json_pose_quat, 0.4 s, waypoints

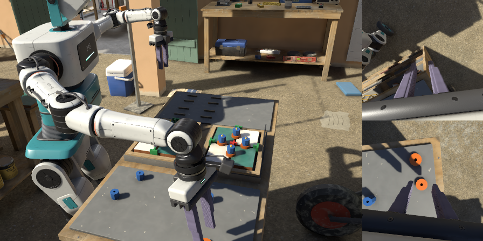R 563 -614 62, 15 -8 -99, -51 -86 -1, 47. L 377 411 126, 0 0 -100, 60 80 0, 29. Camera 556 -1146 659, -6 87 -48, 100 4 -4
{"right": {"position": [0.563, -0.614, 0.062], "rotation": [0.019, 0.961, -0.263, 0.081], "gripper": 0.047}, "left": {"position": [0.377, 0.411, 0.126], "rotation": [0.002, 0.316, 0.949, 0.000], "gripper": 0.029}}

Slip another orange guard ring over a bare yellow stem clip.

{"right": {"position": [0.565, -0.613, 0.023], "rotation": [0.022, 0.961, -0.263, 0.085]}, "left": {"rotation": [0.001, 0.315, 0.949, 0.000]}}
